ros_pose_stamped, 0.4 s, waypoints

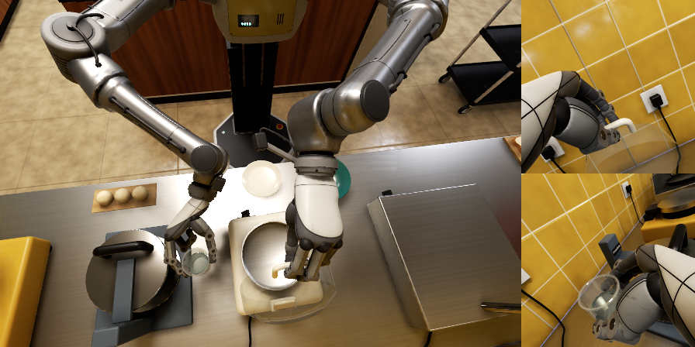R 841 -252 197, 82 22 -53, 25 -97 0, 42, tips 14 20 134, 25 78 135, 7 79 135, -11 47 60. L 882 -70 361, 48 -22 -85, -87 0 -49, 5, tips 17 -43 134, 26 -65 135, 7 -62 135, -11 -44 66. Camera 913 -144 778, -43 10 -90, 15 99 4
right_pose: {position: {x: 0.8412, y: -0.2518, z: 0.1968}, orientation: {x: -0.867, y: -0.112, z: -0.481, w: 0.063}}
right_gripper: {position: 0.0423}
right_thumb: {thumb_x: 0.0136, thumb_y: 0.0199, thumb_z: 0.1338}
right_index: {index_x: 0.0254, index_y: 0.0778, index_z: 0.1352}
right_middle: {middle_x: 0.0070, middle_y: 0.0792, middle_z: 0.1347}
right_ring: {ring_x: -0.0107, ring_y: 0.0470, ring_z: 0.0600}
left_pose: {position: {x: 0.8820, y: -0.0701, z: 0.3605}, orientation: {x: -0.660, y: 0.698, z: -0.258, w: 0.102}}
left_gripper: {position: 0.0048}
left_thumb: {thumb_x: 0.0172, thumb_y: -0.0427, thumb_z: 0.1343}
left_index: {index_x: 0.0259, index_y: -0.0651, index_z: 0.1349}
left_middle: {middle_x: 0.0071, middle_y: -0.0622, middle_z: 0.1355}
left_ring: {ring_x: -0.0108, ring_y: -0.0445, ring_z: 0.0657}

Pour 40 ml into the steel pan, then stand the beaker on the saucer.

right_pose: {position: {x: 0.8397, y: -0.2388, z: 0.1960}, orientation: {x: -0.868, y: -0.139, z: -0.474, w: 0.050}}
right_gripper: {position: 0.0277}
right_thumb: {thumb_x: 0.0136, thumb_y: 0.0400, thumb_z: 0.1297}
right_index: {index_x: 0.0243, index_y: 0.0676, index_z: 0.1333}
right_middle: {middle_x: 0.0067, middle_y: 0.0697, middle_z: 0.1320}
left_pose: {position: {x: 0.8814, y: -0.0700, z: 0.3616}, orientation: {x: -0.660, y: 0.698, z: -0.258, w: 0.103}}
left_gripper: {position: 0.0000}
left_thumb: {thumb_x: 0.0173, thumb_y: -0.0470, thumb_z: 0.1331}
left_index: {index_x: 0.0257, index_y: -0.0636, index_z: 0.1344}
left_middle: {middle_x: 0.0069, middle_y: -0.0604, middle_z: 0.1343}
left_ring: {ring_x: -0.0108, ring_y: -0.0445, ring_z: 0.0656}
